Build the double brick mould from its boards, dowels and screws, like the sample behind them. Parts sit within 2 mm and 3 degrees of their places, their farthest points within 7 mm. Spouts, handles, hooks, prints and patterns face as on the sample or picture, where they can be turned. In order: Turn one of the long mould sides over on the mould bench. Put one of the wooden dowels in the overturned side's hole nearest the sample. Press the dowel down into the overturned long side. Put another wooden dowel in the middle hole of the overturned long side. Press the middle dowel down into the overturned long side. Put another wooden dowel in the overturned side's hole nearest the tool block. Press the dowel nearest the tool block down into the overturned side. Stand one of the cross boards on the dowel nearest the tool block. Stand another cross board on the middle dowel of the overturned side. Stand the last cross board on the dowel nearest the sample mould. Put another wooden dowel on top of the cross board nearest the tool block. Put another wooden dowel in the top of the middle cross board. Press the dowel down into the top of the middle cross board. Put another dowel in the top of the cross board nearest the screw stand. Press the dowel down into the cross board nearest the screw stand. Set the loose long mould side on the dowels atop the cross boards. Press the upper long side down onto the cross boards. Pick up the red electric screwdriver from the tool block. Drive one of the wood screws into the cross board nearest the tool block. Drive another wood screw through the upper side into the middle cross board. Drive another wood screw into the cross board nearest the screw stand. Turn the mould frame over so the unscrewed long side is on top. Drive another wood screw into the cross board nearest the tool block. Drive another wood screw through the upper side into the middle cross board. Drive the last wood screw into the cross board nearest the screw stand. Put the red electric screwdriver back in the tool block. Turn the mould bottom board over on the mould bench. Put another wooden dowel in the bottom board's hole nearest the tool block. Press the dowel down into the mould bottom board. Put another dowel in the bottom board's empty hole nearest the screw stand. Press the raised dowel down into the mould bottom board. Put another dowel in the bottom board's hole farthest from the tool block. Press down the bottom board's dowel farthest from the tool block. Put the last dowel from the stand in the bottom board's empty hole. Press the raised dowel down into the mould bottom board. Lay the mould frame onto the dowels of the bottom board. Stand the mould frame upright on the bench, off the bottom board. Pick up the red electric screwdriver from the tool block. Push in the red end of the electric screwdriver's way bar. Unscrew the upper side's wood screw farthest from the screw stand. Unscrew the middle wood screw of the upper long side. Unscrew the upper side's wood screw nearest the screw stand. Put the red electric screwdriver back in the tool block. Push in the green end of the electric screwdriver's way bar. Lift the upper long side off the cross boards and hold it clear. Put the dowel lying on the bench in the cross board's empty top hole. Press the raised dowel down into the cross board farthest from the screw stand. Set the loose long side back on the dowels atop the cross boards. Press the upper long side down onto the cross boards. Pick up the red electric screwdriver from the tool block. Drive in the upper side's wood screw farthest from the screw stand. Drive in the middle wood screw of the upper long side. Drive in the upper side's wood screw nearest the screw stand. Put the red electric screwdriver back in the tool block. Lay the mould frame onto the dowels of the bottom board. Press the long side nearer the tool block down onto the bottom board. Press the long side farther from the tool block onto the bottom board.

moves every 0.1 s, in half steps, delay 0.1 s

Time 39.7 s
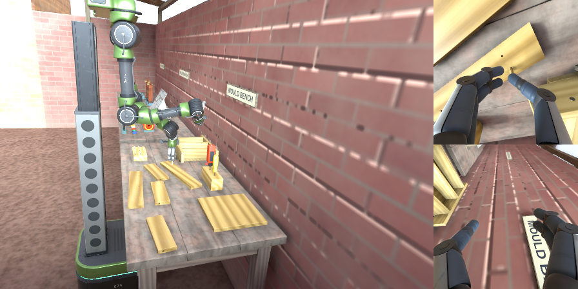C519 R484588657512499599500400499094t500444646i512555647m488555647e392585596 L440672670500600500506500600008t500513645i512488646m488488646e369584692

L500518500
L500520500t500501501
L498524500500500500500
L498526500
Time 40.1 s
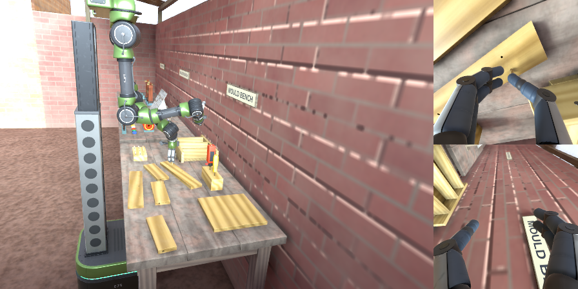C519 R484588657512499599500400499094t500444646i512555647m488555647e392585596 L440675670500600500506500600007t500512644i512488646m488488646e370583692

L498528500t500502502
L498530498
L498532498t500504503
L498528496t500505504
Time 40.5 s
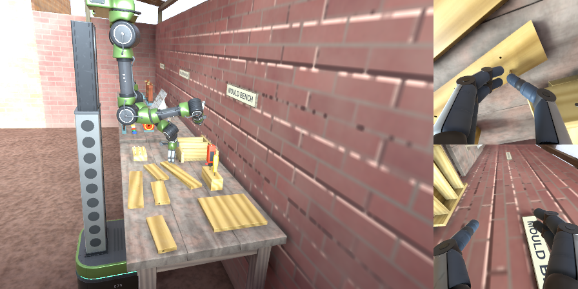C519 R483588657512499599500400499094t500444646i512555647m488555647e392585596 L440676671501600502506498600005t500510643i512488646m488488646e372583691

L498518496
L498502496t500506505
L498482498t500506505
L498466498t500506504
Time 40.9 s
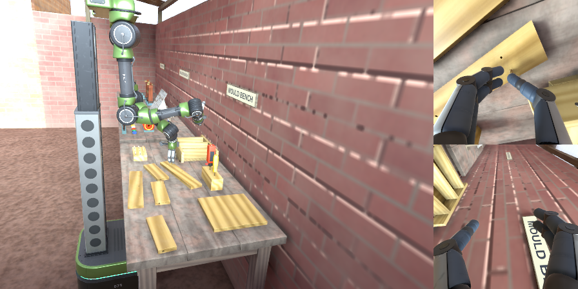C519 R484588657512499599500400499094t500444646i512555647m488555647e392585596 L440675670500600501506499600008t500513646i512488646m488488646e371583691

L498466500
L496476500t500499498
Lt500497497
hold
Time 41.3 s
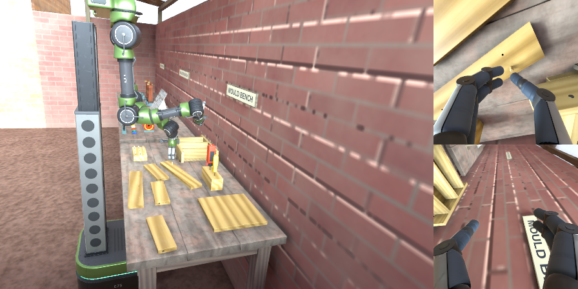C519 R484588657512499599500400499094t500444646i512555647m488555647e392585596 L440670670500600500506500600011t500516647i512488646m488488646e369584692

Lt500498499
L494498504
L469486518500498500500
L436474534500496500500
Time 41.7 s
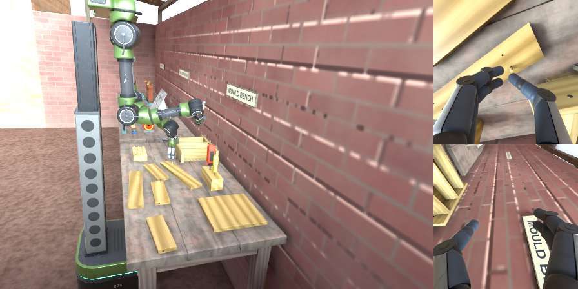C519 R484588657512499599500400499094t500444646i512555647m488555647e392585596 L438670671500600500506500600008t500513645i512488646m488488646e367584693

L407474548500494500500
L391482554500492500500
L385488557500492500500
L387492557500492500500
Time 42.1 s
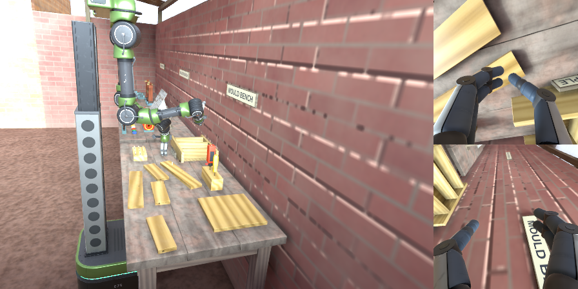C519 R484588657512499599500400499094t500444646i512555647m488555647e392585596 L424666678500600500503500600008t500513645i512488646m488488646e354585701

L387492557500494500500
L387492557500494500500
L385492559500494500500
L385492557500492500500
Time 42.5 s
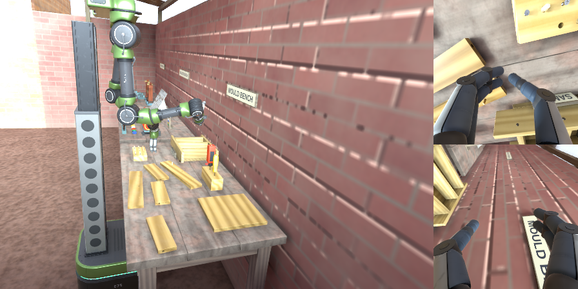C519 R484588657512499599500400499094t500444646i512555647m488555647e392585596 L404665688500600500499500600008t500513645i512488646m488488646e336583711

L389492557500492500500
L397496552500494500500
L422518541500496502500
L447536525500496502500
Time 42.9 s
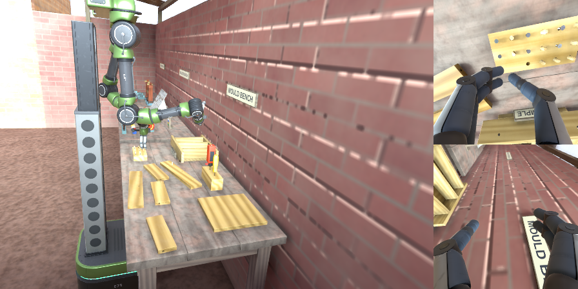C519 R484588657512499599500400499094t500444646i512555647m488555647e392585596 L386664698501600500494500600008t500513645i512488646m488488646e320576722

L475534511
L490520503
hold
hold
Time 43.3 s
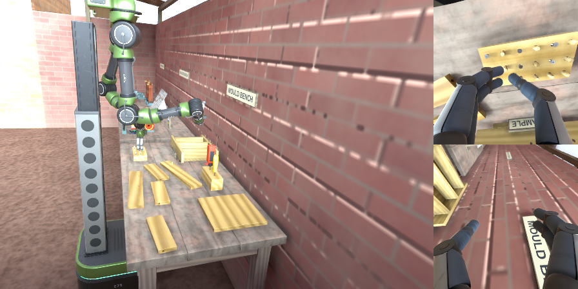C519 R484588657512499599500400499094t500444646i512555647m488555647e392585596 L381669700500600500493500600008t500513645i512488646m488488646e318574724

hold
L498498500
hold
L498502500
L500508498500502498500
L500514498
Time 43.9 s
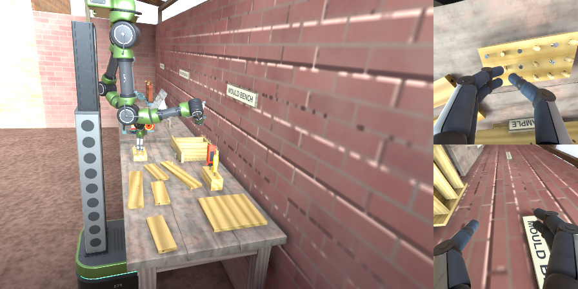C519 R484588657512499599500400499094t500444646i512555647m488555647e392585596 L381669700500600500493500600008t500513645i512488646m488488646e318574724

L500518500
L498518500
L498518500
L498514498
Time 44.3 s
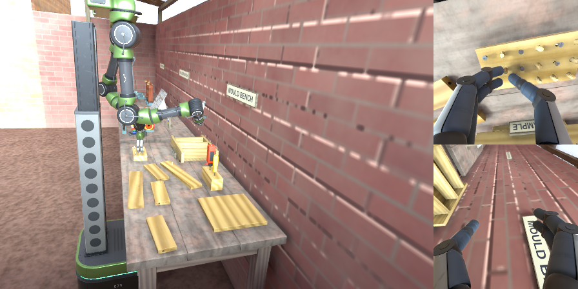C519 R484588657512499599500400499094t500444646i512555647m488555647e392585596 L381672700500600500494500600008t500513645i512488646m488488646e318575724

L498512500
hold
hold
hold
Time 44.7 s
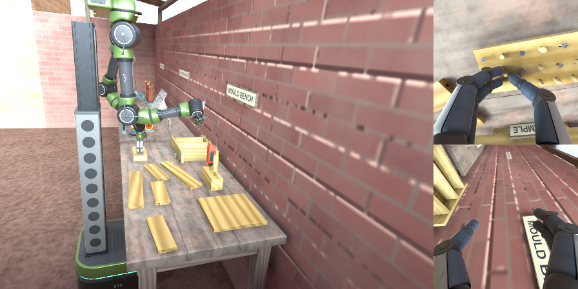C519 R484588657512499599500400499094t500444646i512555647m488555647e392585596 L381674700500600500494500600008t500513645i512488646m488488646e319575724

hold
Lt500495500i500504500m500505500
hold
Lt500495500i500504500
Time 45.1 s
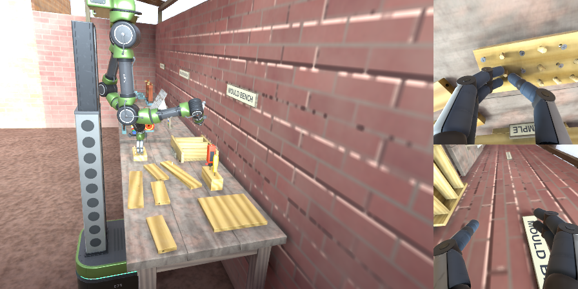C519 R484588657512499599500400499094t500444646i512555647m488555647e392585596 L381674700500600500494500600005t500511646i512490646m488490647e319575724

Lt500500499i500499500m500505500
L500502498t500499499i500501499m500500499
hold
Lm500498500
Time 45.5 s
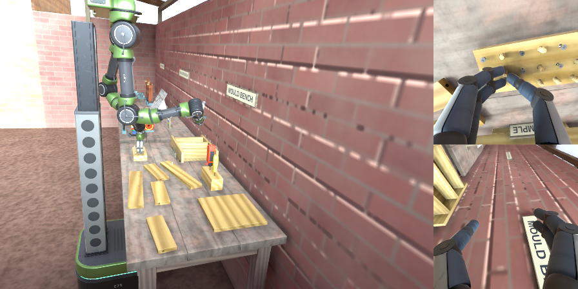C519 R484588657512499599500400499094t500444646i512555647m488555647e392585596 L381674700500600500494500600001t500510645i512490646m488494646e319575723

hold
hold
hold
L498484498t500499500
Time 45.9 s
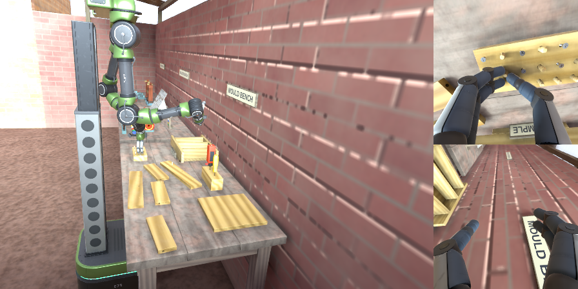C519 R484588657512499599500400499094t500444646i512555647m488555647e392585596 L381674700500600500494500600002t500510645i512490646m488492646e319575723

L500468498
L511452489500504500500
L529446478498510500500
L556452459496520500500
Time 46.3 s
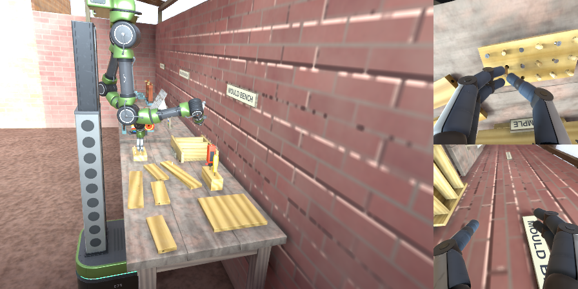C519 R484588657512499599500400499094t500444646i512555647m488555647e392585596 L382669699500600500495500600002t500510645i512490646m488492646e318575724

L581464443494530500500
L598478432494536500500
L606486428494540500500
L608492426496540500500
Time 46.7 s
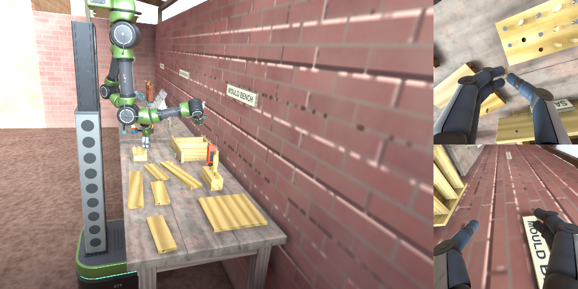C519 R484588657512499599500400499094t500444646i512555647m488555647e392585596 L396663690500600496513504599002t500510645i512490646m488492646e325578720

L608498426496542500500
L608504426498542498500i500502500
L606508426498542498500
L606510424500542498500
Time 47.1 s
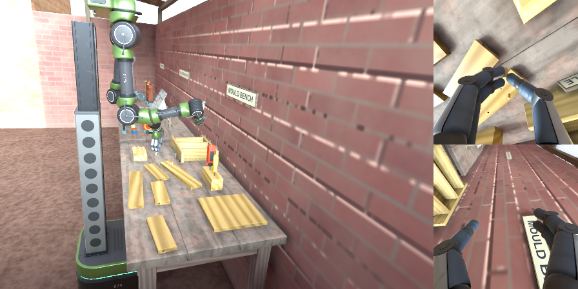C519 R484588657512499599500400499094t500444646i512555647m488555647e392585596 L415663677498600495537506593002t500510645i512490647m488492646e339583711

L606512424500542498500
L606512426502542496500
L606514426502542496500
L604512426502542496500
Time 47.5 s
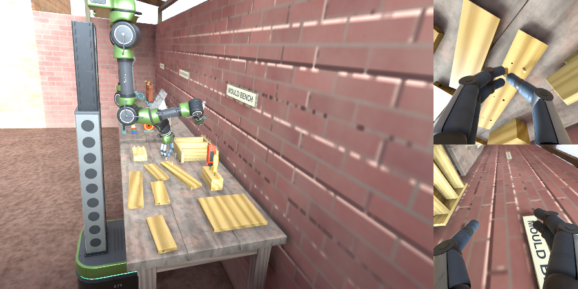C519 R484588657512499599500400499094t500444646i512555647m488555647e392585596 L434665664498600496559505580002t500510645i512490647m488492646e355585700

L604512426504540496500
L600510430506538496500
L590510437506536496500
L563524454504526496500
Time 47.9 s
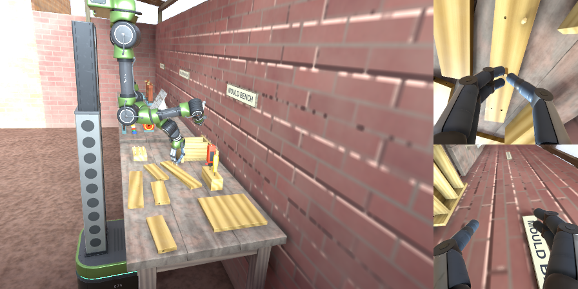C519 R484588657512499599500400499094t500444646i512555647m488555647e392585596 L454668650499600500579501562002t500510645i512490647m488492646e375582686

L537538474502516496500
L515534489
L504518498
hold
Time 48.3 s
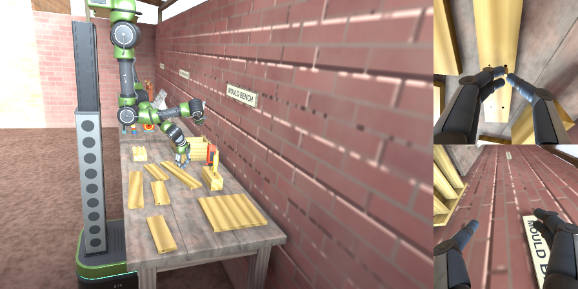C519 R484588657512499599500400499094t500444646i512555647m488555647e392585596 L460674646500600501583500556002t500510645i512490647m488492646e382579681

hold
hold
L496502500
L494506500
L494508500
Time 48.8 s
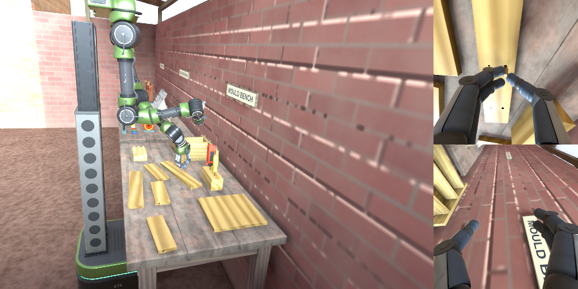C519 R484588657512499599500400499094t500444646i512555647m488555647e392585596 L459674646500600501583499556002t500510645i512490647m488492646e382579681

L496508500
L498508502
L498508502
L498510502
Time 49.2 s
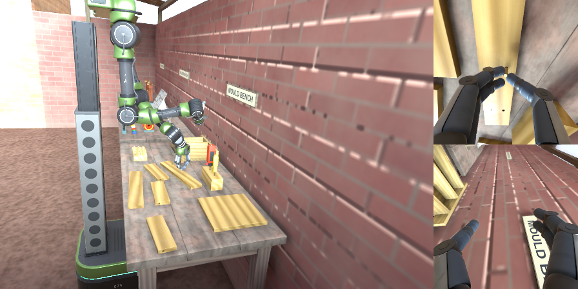C519 R484588657512499599500400499094t500444646i512555647m488555647e392585596 L459675646500600501583499556002t500510645i512490647m488492646e383578680

L498510500
hold
hold
hold
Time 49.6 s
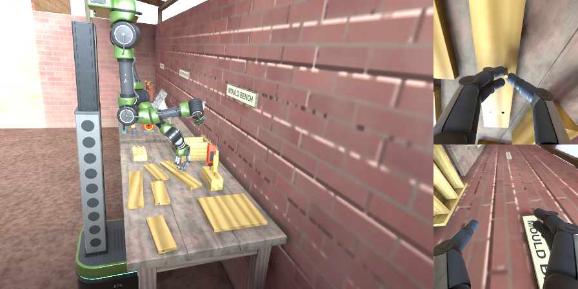C519 R484588657512499599500400499094t500444646i512555647m488555647e392585596 L459677646500600501583499556002t500510645i512491647m488492646e384578679

hold
L496500502i500501500
L496498502t500499500i500499500
L496482502t500502500i500498500m500498500
L494464502t500503500i500497500m500497500
L484460499498502500500
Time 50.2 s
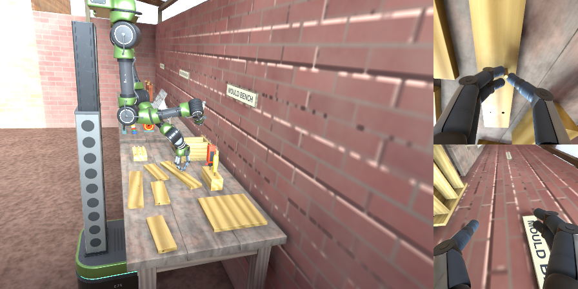C519 R484588657512499599500400499094t500444646i512555647m488555647e392585596 L459677646500600501583499556003t500510646i512490647m488492646e383578680

L476468497m500497500
L476482497
hold
hold
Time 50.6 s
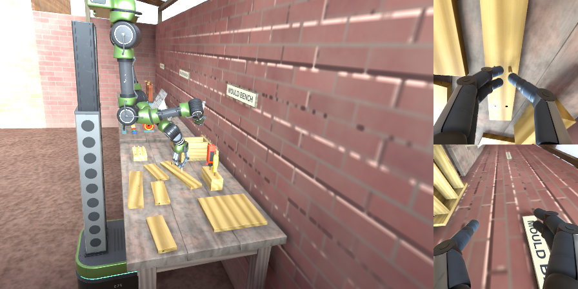C519 R484588657512499599500400499094t500444646i512555647m488555647e392585596 L456671646500600500583500555008t500513646i512488647m488489646e378581683

hold
L500506500
L500512500
L500516500
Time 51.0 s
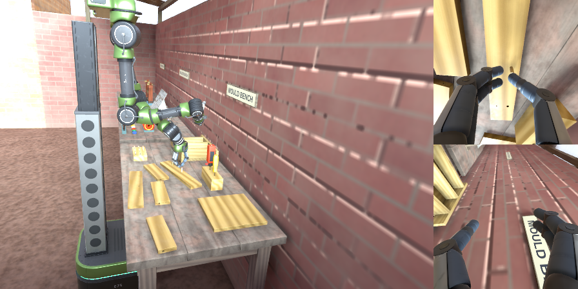C519 R484588657512499599500400499094t500444646i512555647m488555647e392585596 L456671645500600500583500555008t500513646i512488647m488488646e377581683

L498518500
L498520500
L496522500
L496524500
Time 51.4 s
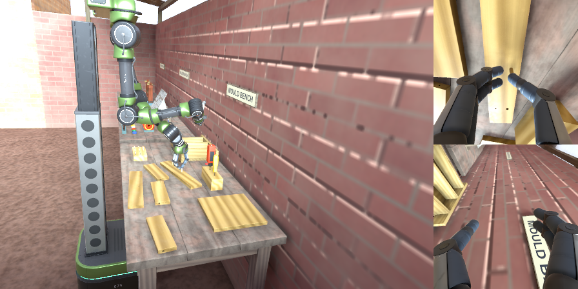C519 R484588657512499599500400499094t500444646i512555647m488555647e392585596 L456674645500600500583500555007t500512645i512488647m488488646e379580682

L496526500t500502501
L496530500
L494532500t500503502
L492530498t500505503
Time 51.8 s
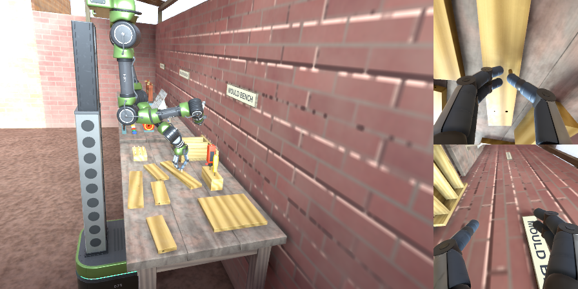C519 R484588657512499599500400499094t500444646i512555647m488555647e392585596 L457676646501600501583499555005t500510643i512488647m488488646e381579681

L490526497t500506504
L490516497t500508505
L490500499t500508506
L492480498t500508506
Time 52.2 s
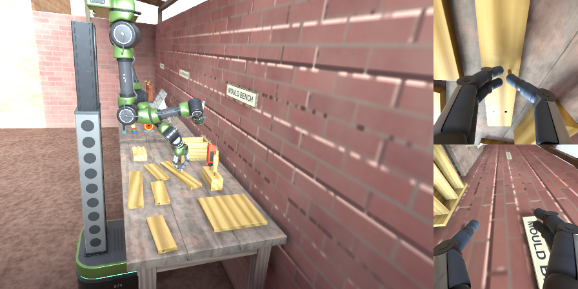C519 R483588657512499599500400499094t500444646i512555647m488555647e392585596 L457676646502600501583498556005t500510643i512488647m488488646e381579681

L494464500t500508505
L496464500t500505502
Lt500498498
Lt500496497
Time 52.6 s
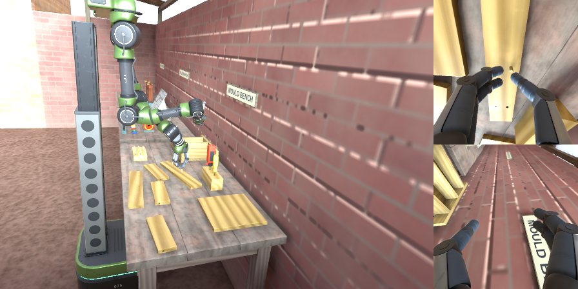C519 R484588657512499599500400499094t500444646i512555647m488555647e392585596 L456671645500600500583500555013t500518649i512488647m488488646e378581683

Lt500496497
hold
Rt500503500i500497500m500496500 L500494506500498500500
Rt500511500i500489500m500488500 L498474534500492500500
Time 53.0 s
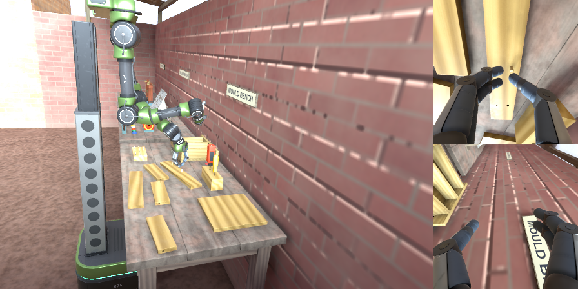C519 R484588657512499599500400499094t500444646i512555647m488555647e392585596 L456670645500600500583500555009t500514645i512488647m488488646e377581683

Rt500511500 L494450570500484500500
Rt500511500i500489500m500488500 L490440601500476500500
Rt500511500i500489500m500488500 L489440619500472500500
Rt500512500i500488500m500488500 L487446625500470500500
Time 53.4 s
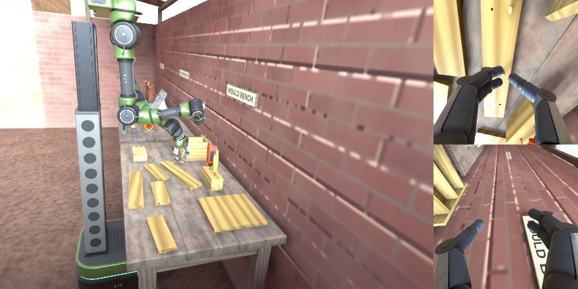C519 R484588657512499599500400499073t500454646i512545647m488544647e392585596 L456664655500600500579500562009t500513645i512488647m488488646e372583689

Rt500512500i500488500m500488500 L487448627500470500500
Rt500512500i500488500m500488500 L487448625500472500500
R492504502498500502500t500513500i500488500m500488500 L489448625502472500500
R463522512488506507500t500513500i500487500m500488500 L489448625502470500500
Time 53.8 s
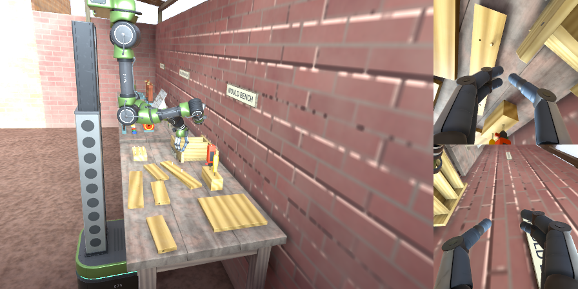C519 R484588657512499599500400499043t500470646i512530647m488529647e392585596 L454653679500600499565501576009t500513645i512488647m488488646e361585698

R427544524475512515500t500513500i500487500m500488500 L489448625502470500500
R400558534467516520500i500487500m500489500 L487446627502470500500
R390562536463518522500t500509497i500492498m500493498 L487446627502470500500
R390564536463518522500t500504500i500496500m500497500 L487446627502470500500
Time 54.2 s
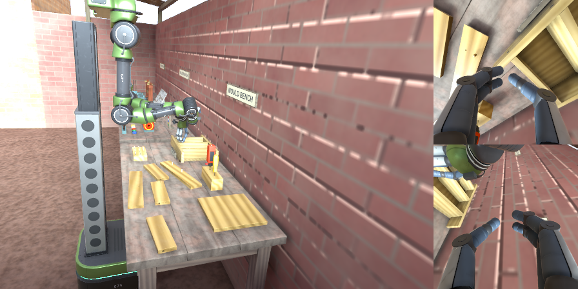C519 R475595660517512598508401510017t500483646i512517647m488517647e382585595 L452645699500600499552501585009t500513645i512488647m488488646e358585700

R394566536461518522500t500509497i500493498m500493498 L489448625502472500500
R396568536463518522500t500517492i500486494m500486495 L491448625502472500500
R396568536463518522500t500502499i500497499m500498499 L493448625502472502500
R394566536463518522500t500494503i500504502m500503502 L491446625502470502500
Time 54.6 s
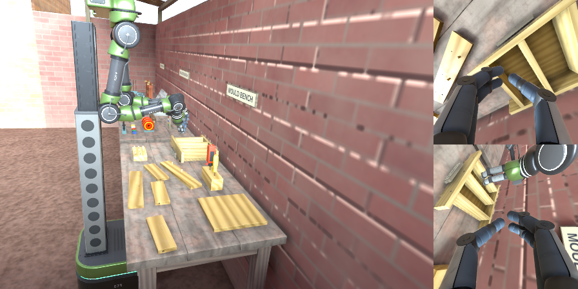C519 R456607667524536590523408531000t500493643i512508645m488509645e369582586 L450636721501600499536501593009t500513645i512488647m488488646e358585701

R394566536463516522500 L489446625502470500500
R394566538463516522500m500504502 L489446625502470500500
R394568538461518524500 L489448625502470500500
R394566538461518524500 L489448625502470500500
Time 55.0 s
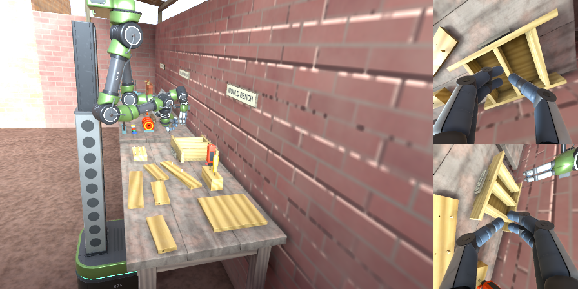C519 R436621674527561575541423548007t500487646i512512647m488511647e375581574 L449626745501600499517501599009t500513645i512488647m488488646e365584704

R394566538463518524500 L489448625500470500500
R394566538463518522500 L489446625500472502500
R394568540463518524500 L489446625502472502500
R394568540461516524500 L489446625502472502500
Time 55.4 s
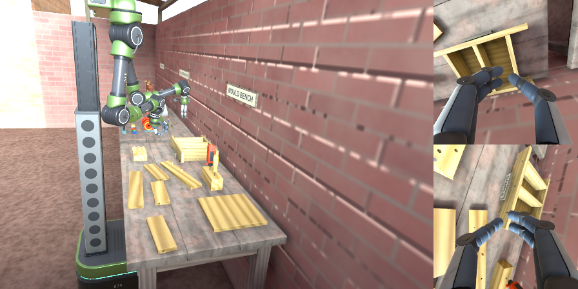C519 R420632680526577558555439557008t500487646i512512647m488512647e383583577 L448618765501600499501501600009t500513645i512488647m488488646e373583710

R396568540461516524500 L489446625502470500500
R396568538463516524500 L489444625500470500500
R396568540463518524500 L489446623502470500500
R396568538463518526500 L489444623502470500500
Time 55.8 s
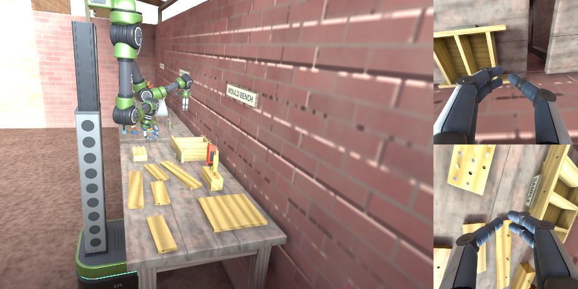C519 R399646687518592534569464562008t500487646i512512647m488512647e391585596 L446608790500600499481501598009t500513645i512488647m488488646e385577725

R396568540463518526500 L489446623502470500500
R398568538463518524500 L489444623500470500500
R404568536465518524500 L489444621500472500500
R427570526473514518500 L489444621502472500500
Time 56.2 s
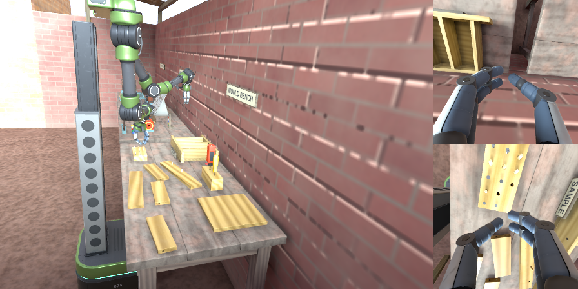C519 R384657693509599513578485560008t500487646i512512647m488512647e391584611 L445600809500600499466501594009t500513645i512488647m488488646e391570736

R453570517485510513500 L489448615502472500500
R476550505 L493462579502480500500
R492524500498502504500 L494478536
R498506498
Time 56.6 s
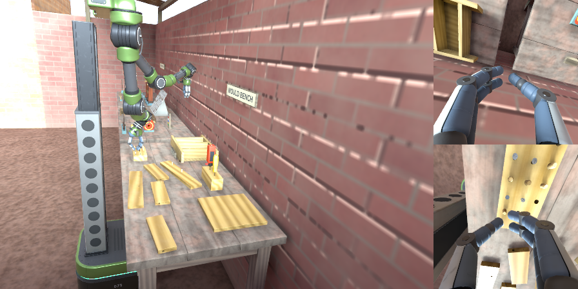C519 R373669697501600500583499556008t500487646i512512647m488512647e390580626 L443591830500600499451501587009t500513645i512488647m488488646e398557751

L498494496
hold
hold
hold
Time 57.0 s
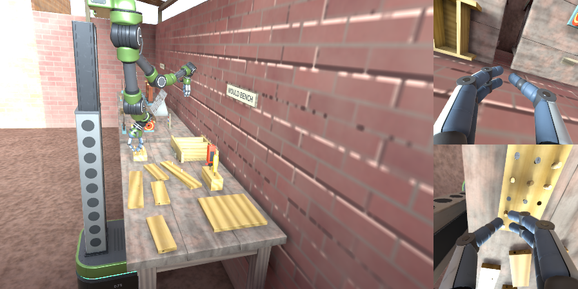C519 R373669697500600500583500556008t500487646i512512647m488512647e390580627 L443590830500600500450501587009t500513645i512488647m488488646e398557751

hold
L500498496
L500496494
hold
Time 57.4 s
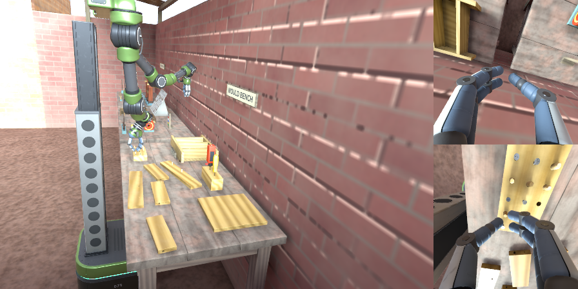C519 R373669697500600500583500556008t500487646i512512647m488512647e390580627 L443591831500600500450501587009t500513645i512488647m488488646e398557751

hold
hold
hold
R500502496
R500508496
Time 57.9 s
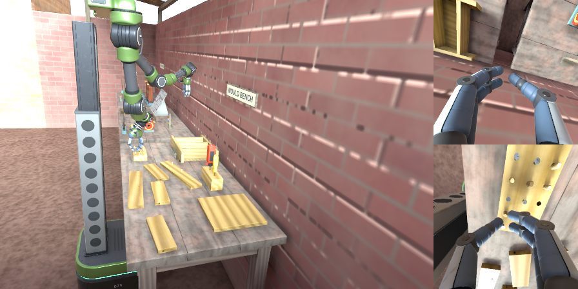C519 R373669697500600500583500556008t500487646i512512647m488512647e390580627 L443591830500600500450501587009t500513645i512488647m488488646e398558751

R500514496
R500516498
R498516498
R498516498
